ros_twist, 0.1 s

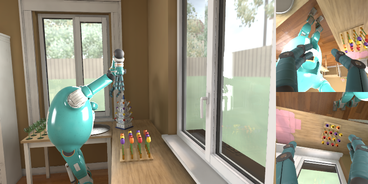R 288 -418 557, 0 0 -100, 0 100 0, 126, tips 0 -75 146, 12 74 147, -12 74 147. L 381 151 437, -34 -34 -88, 70 -71 0, 46, tips 0 32 145, 12 -31 147, -12 -31 146. Base. Camera -38 -1625 656, 35 93 -10, 93 -36 -2

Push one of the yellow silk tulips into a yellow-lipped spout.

right_twist: {linear: {x: 0.000, y: 0.000, z: 0.000}, angular: {x: 0.00, y: 0.00, z: 0.00}}
right_gripper: {position: 0.126}
right_thumb: {thumb_x: 0.000, thumb_y: 0.000, thumb_z: 0.000}
right_index: {index_x: 0.000, index_y: 0.000, index_z: 0.000}
right_middle: {middle_x: 0.000, middle_y: 0.000, middle_z: 0.000}
left_twist: {linear: {x: -0.065, y: -0.269, z: -0.081}, angular: {x: 0.00, y: 0.00, z: 0.00}}
left_gripper: {position: 0.046}
left_thumb: {thumb_x: 0.000, thumb_y: 0.000, thumb_z: 0.000}
left_index: {index_x: 0.000, index_y: 0.000, index_z: 0.000}
left_middle: {middle_x: 0.000, middle_y: 0.000, middle_z: 0.000}
cmd_vel: {linear: {x: 0.000, y: 0.000}, angular: {z: 0.00}}
